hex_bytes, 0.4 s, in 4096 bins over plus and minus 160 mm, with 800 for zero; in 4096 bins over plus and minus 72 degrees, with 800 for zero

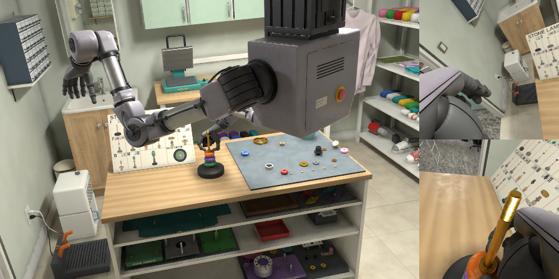R -63 788 1627, -9 93 -37, -93 5 36, 17, tips 15 23 108, 23 67 110, 5 44 68, -12 41 60, -27 39 54. L -455 366 1257, 0 100 0, 64 0 -77, 96, tips 15 12 123, 26 -105 124, 5 -106 125, -16 -106 122, -40 -102 103. Base. Camera 901, -3 41 91, 100 8 0

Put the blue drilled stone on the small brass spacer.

6167A76DE7D480786DBCF8007A380D8138667FA8007FF82D8017F98278007F8821800800800800800800000800800800800800800800800800800800800800800800800800800
